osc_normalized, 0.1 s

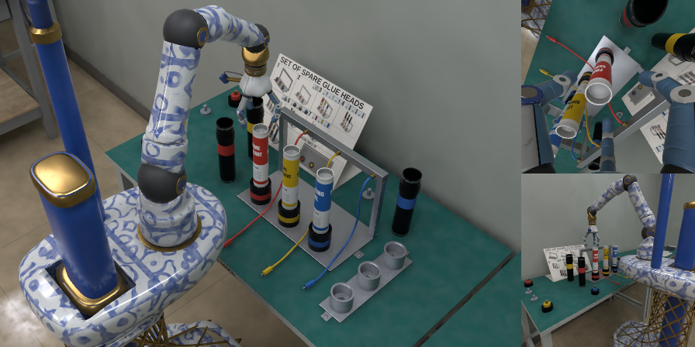R 474 140 1044, -2 -1 -100, 99 12 -2, 89, tips 0 -53 147, 45 26 147, -46 26 147. Base. Camera -464 -932 2132, 49 55 -68, 74 -67 0

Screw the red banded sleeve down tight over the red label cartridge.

[-0.002, 0.071, -0.017, 0.009, 0.006, 0.213, -0.26, 0.000, 0.000, 0.000, 0.000, 0.000, 0.000, 0.000, 0.000, 0.000, 0.000, 0.000, 0.000]
